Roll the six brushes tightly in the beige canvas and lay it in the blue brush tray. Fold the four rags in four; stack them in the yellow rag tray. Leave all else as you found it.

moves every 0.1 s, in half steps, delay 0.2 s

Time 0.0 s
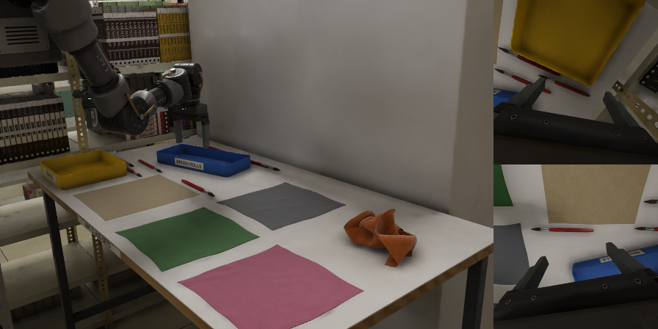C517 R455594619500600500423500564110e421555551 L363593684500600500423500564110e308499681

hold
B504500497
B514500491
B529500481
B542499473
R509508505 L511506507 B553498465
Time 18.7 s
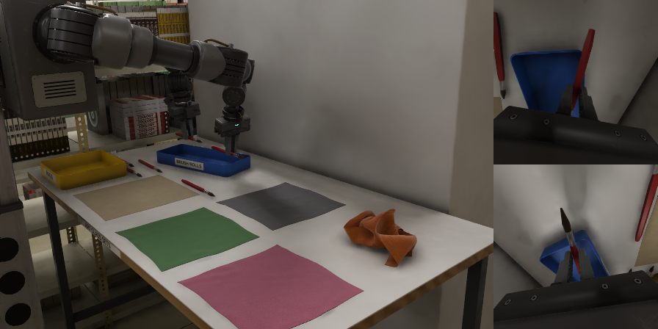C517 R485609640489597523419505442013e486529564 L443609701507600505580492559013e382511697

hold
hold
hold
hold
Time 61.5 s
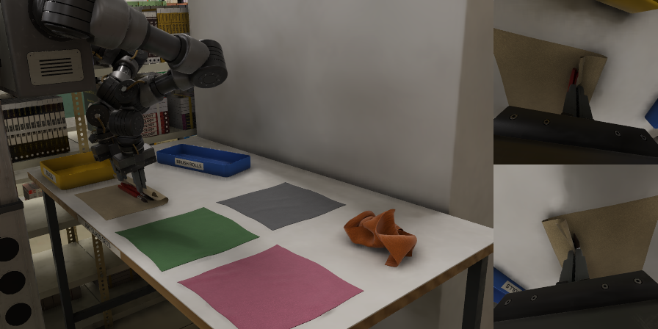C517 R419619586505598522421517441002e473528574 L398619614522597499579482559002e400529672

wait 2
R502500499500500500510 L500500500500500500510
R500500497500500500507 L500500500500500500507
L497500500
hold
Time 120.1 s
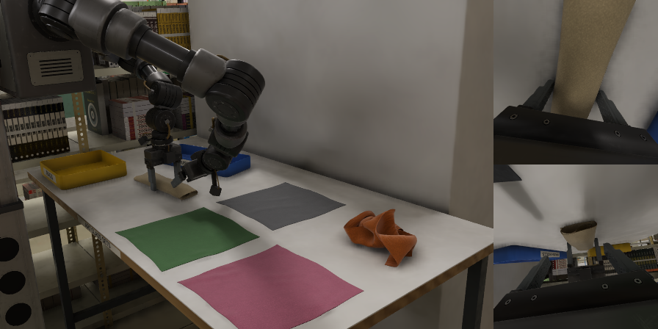C517 R453615595451555568423508437101e493536499 L431628617500600500575500566080e407526664

L500500500500500500490
L498500501500500500490
hold
hold
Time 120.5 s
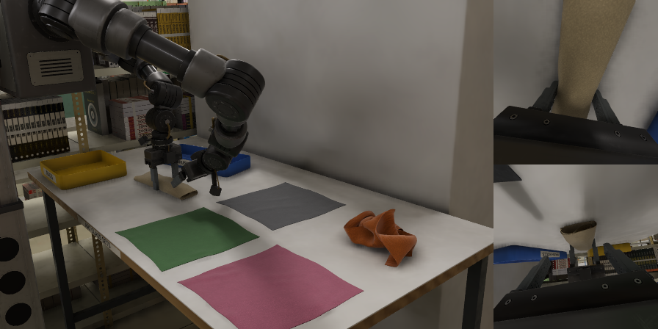C517 R453615595451555568423508437101e493536499 L431628617500600500575500566062e407526663

L500498500500500500492
hold
hold
L500500500
L500500500500500500491
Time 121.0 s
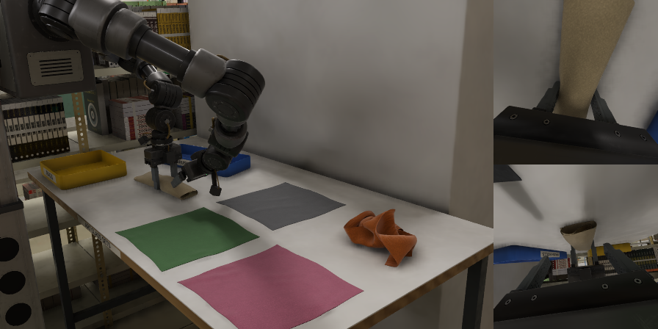C517 R453615595451555568423508437101e493536499 L431627618500600500575500566055e407526664

hold
L500500500500500500490
hold
L500500500500500500490
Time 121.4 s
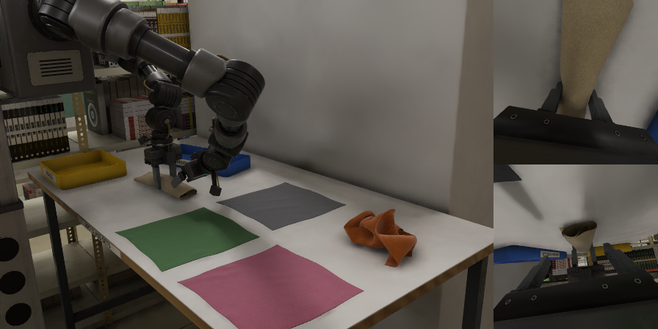C517 R453615595451555568423508437101e493536499 L431627617500600500575500566041e407526664

hold
L504502505502500499490
L500502500500500500490
L500500500500500500490
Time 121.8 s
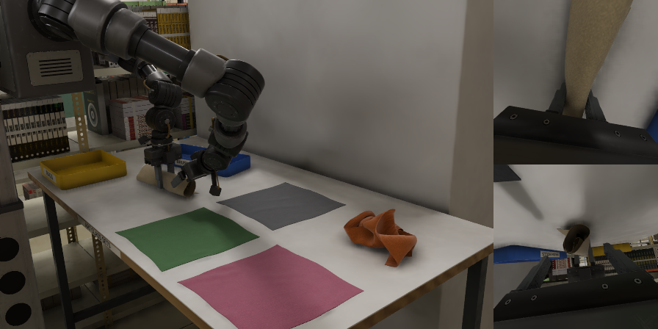C517 R453614595451555568423508437101e493536499 L431627617500600500575500566029e407526664

L500502500500500500490
L500502500500500500490
L500502500500500500490
L498502501500500500490
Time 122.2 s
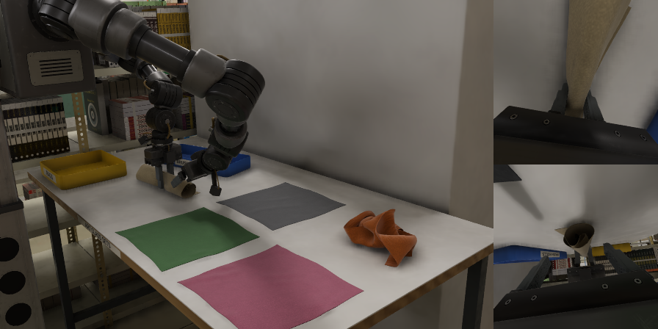C517 R453615595451555568423508437101e493536499 L432627617500600500575500566026e407526663

hold
hold
hold
L500496500e503492500
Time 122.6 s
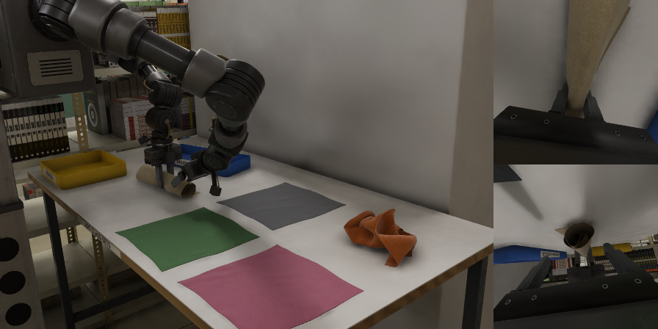C517 R453615595451555568423508437101e493536499 L431627617500600500575500566026e407526664

L500490500e504488502
L501484502e505484504
L501480502
L500478500
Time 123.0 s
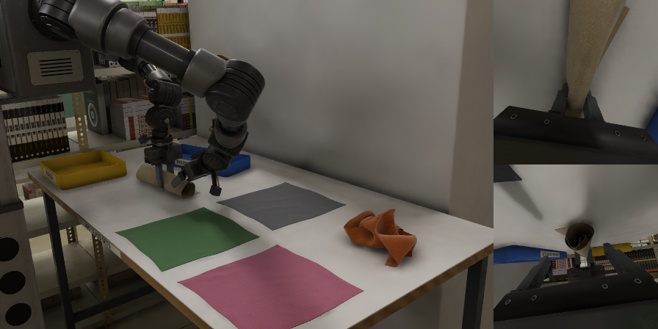C517 R453615595451555567423508437101e493536499 L432626618500600500575500566026e408525664

L500478500
L501478502
L501478502
L501478502
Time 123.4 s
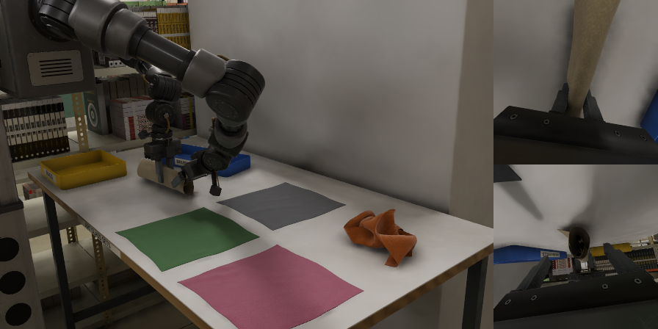C517 R453614595451555568423508437101e493536499 L432622618500600500575500566025e408522664

L500478500
L500482500
L500488500
L500494500
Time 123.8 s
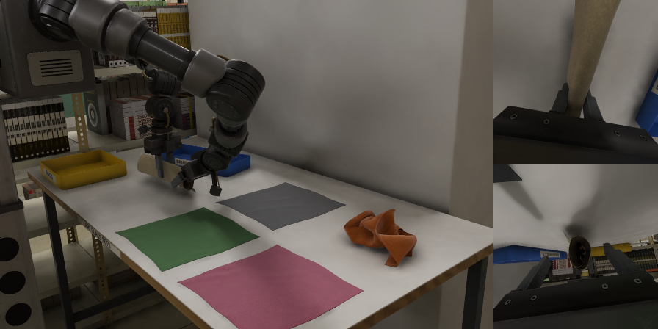C517 R453615595451555568423508437101e493536499 L432618618500600500575500566025e409520666

hold
hold
hold
hold
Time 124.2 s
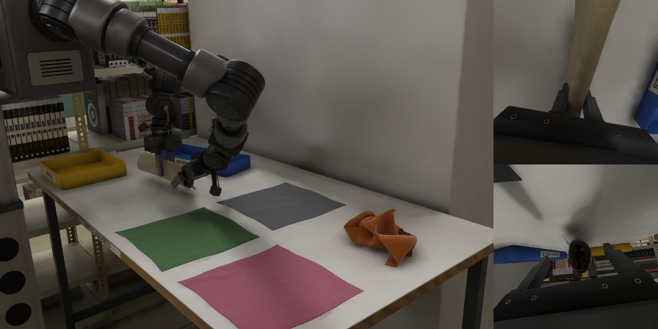C517 R453615595451555568423508437101e493536499 L432617618500600500575500566025e409519666

hold
hold
hold
hold
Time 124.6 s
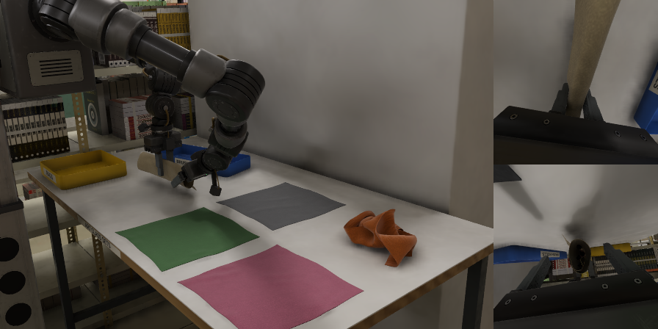C517 R453615595451555568423508437101e493536499 L432617618500600500575500566025e409519666

hold
hold
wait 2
L500504500
L500508500
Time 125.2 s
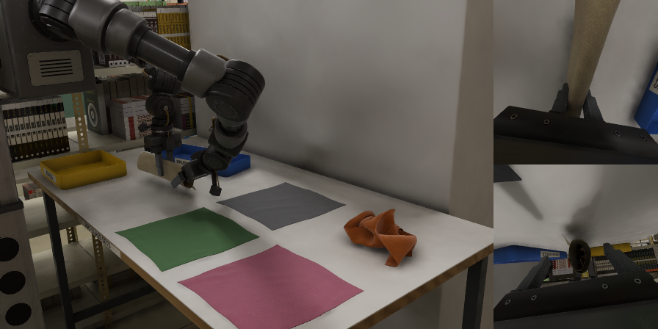C517 R453615595451555568423508437101e493536499 L432617618500600500575500566025e409519666

L499514498
L499518498
L497520500
L498520501
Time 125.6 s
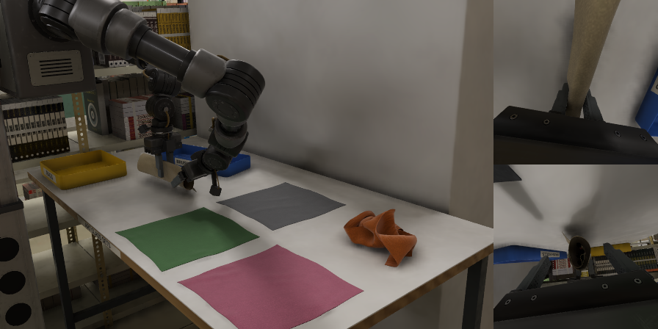C517 R453615595451555567423508437101e493536499 L432619618500600500575500566025e409520665

L498520501
L500520500
L499516498
L499512498500500500510
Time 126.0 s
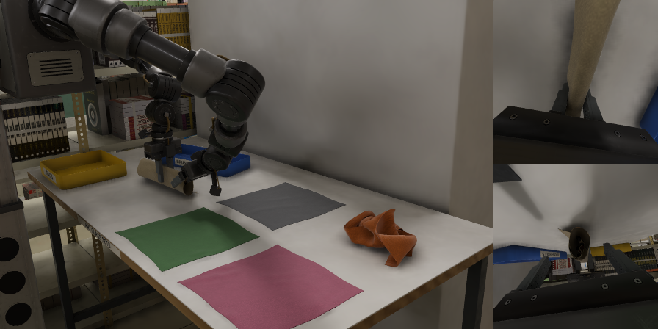C517 R453615595451555568423508437101e493536499 L432623618500600500575500566025e408523665

L499508498500500500504
L500504500500500500508
L498504501
L498504501500500500508
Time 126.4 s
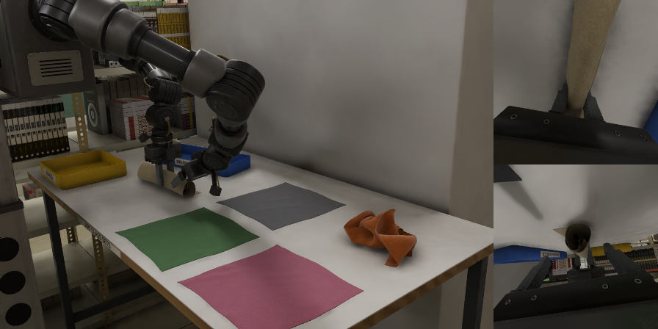C517 R453614595451555568423508437101e493536499 L432625618500600500575500566033e408525664

L500506500
L500504500500500500504
hold
L500500500499500498504
